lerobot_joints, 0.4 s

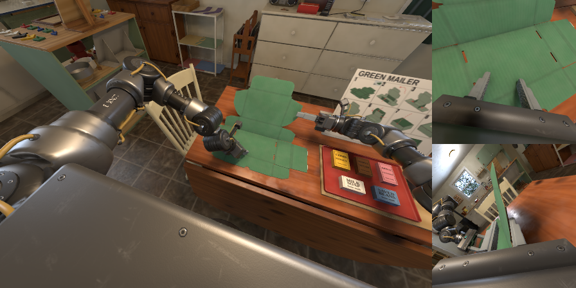R joints 68 34 -81 55 -18 56 87, 694 -159 877, 18 98 -11, 84 -21 -51, 24. L joints 85 22 -115 119 -37 -49 131, 508 44 768, 54 -38 -75, -58 -82 0, 56. Torso joints 634. Base. Head 20 55. Camera 115 25 1320, 55 20 -81, 34 -94 0
{"right_j1.pos": 67.8, "right_j2.pos": 33.8, "right_j3.pos": -81.3, "right_j4.pos": 54.9, "right_j5.pos": -17.7, "right_j6.pos": 56.0, "right_j7.pos": 87.5, "right_grip.pos": 22, "left_j1.pos": 85.2, "left_j2.pos": 22.4, "left_j3.pos": -114.5, "left_j4.pos": 118.6, "left_j5.pos": -37.0, "left_j6.pos": -49.0, "left_j7.pos": 130.9, "left_grip.pos": 51, "t1.pos": 634.0, "forward.pos": 0.0, "left.pos": 0.0, "turn_left.pos": 0.0, "pan.pos": 20.1, "tilt.pos": 54.5}

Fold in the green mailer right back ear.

{"right_j1.pos": 68.1, "right_j2.pos": 40.8, "right_j3.pos": -79.6, "right_j4.pos": 66.1, "right_j5.pos": -23.7, "right_j6.pos": 37.1, "right_j7.pos": 106.0, "right_grip.pos": 22, "left_j1.pos": 84.2, "left_j2.pos": 21.9, "left_j3.pos": -115.0, "left_j4.pos": 116.5, "left_j5.pos": -36.4, "left_j6.pos": -47.1, "left_j7.pos": 129.5, "left_grip.pos": 51, "t1.pos": 632.2, "forward.pos": 0.0, "left.pos": 0.0, "turn_left.pos": 0.0, "pan.pos": 20.1, "tilt.pos": 54.5}
